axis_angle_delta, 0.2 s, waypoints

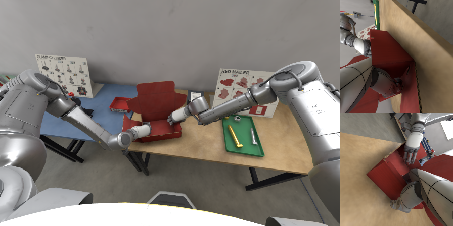R 595 7 24, 34 3 -94, -25 96 -7, 33, tips 16 34 134, 25 84 135, 7 82 136, -12 78 131. L 531 219 24, 72 31 -62, -34 94 8, 0, tips 17 -41 134, 26 -54 134, 6 -54 134, -11 -53 131. Base. Head 6 50. Camera 131 8 671, 64 7 -77, 11 -99 0

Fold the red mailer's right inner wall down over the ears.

right position: 0.0 0.0 -0.1; rotation: -0.79 -0.31 0.53 0.2; gripper: 2.9; thumb: 0.1 0.4 0.0; index: 0.0 -0.1 0.0; middle: 0.0 0.0 -0.1; ring: 0.0 0.1 0.0
left position: -0.1 0.2 -0.9; rotation: 0.50 -0.85 -0.14 1.4; thumb: 0.4 -3.2 -1.6; index: -0.5 1.5 -0.7; middle: 0.0 0.7 -0.4; ring: 0.0 0.3 -0.1
base: 0.0 0.0 0.0
